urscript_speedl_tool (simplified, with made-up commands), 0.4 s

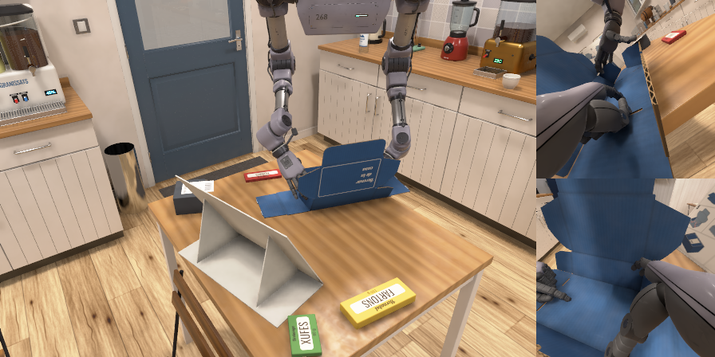R 118 735 1211, 50 83 22, 25 11 -96, 96, tips 15 -37 107, 29 132 104, 5 134 104, -19 133 101, -45 124 83. L 329 822 1269, -29 95 -15, 82 33 47, 0, tips 33 -78 95, 26 -110 121, 5 -40 64, -11 -38 59, -27 -36 55. Base. Camera 810, -2 51 86, 100 4 0

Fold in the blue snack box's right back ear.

right: speedl(in_tool([0.003, -0.041, 0.003, 0.08, 0.00, 0.05]), a=5)
right: rq_move(0)
right: set_thumb([0.000, 0.000, 0.000])
right: set_index([0.000, 0.000, 0.000])
right: set_middle([0.000, -0.002, 0.001])
right: set_ring([0.000, 0.000, 0.000])
right: set_little([0.000, 0.000, 0.000])
left: speedl(in_tool([0.000, 0.000, 0.000, 0.00, 0.00, 0.00]), a=5)
left: rq_move(255)
left: set_thumb([0.000, 0.000, 0.000])
left: set_index([0.000, 0.000, 0.000])
left: set_middle([0.000, 0.000, 0.000])
left: set_ring([0.000, 0.000, 0.000])
left: set_little([0.000, 0.000, 0.000])
set_base([0.000, 0.000, 0.000])
